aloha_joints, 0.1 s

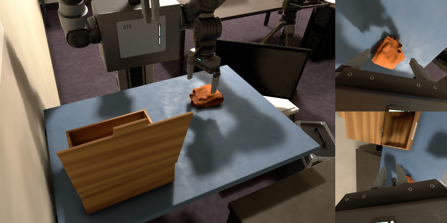R joints 166 0 -117 89 -72 40 57, 480 -62 362, 58 -11 -81, -76 -45 -48, 26. L joints 136 15 -120 109 -59 37 -67, 473 122 92, 0 0 -100, -94 -35 0, 110. Torso joints 541. Base. Camera 1181 -276 652, -70 26 -66, 35 94 0
[2.382, 0.253, -2.095, 1.895, -1.038, 0.650, -1.178, 1.00, 2.900, -0.001, -2.043, 1.556, -1.260, 0.705, 0.988, 0.24, 0.541, 0.000, 0.000, 0.000]

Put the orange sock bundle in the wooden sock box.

[2.402, 0.275, -2.146, 1.897, -1.013, 0.657, -1.535, 1.00, 2.900, -0.001, -2.043, 1.556, -1.260, 0.705, 0.988, 0.24, 0.541, 0.000, 0.000, 0.000]
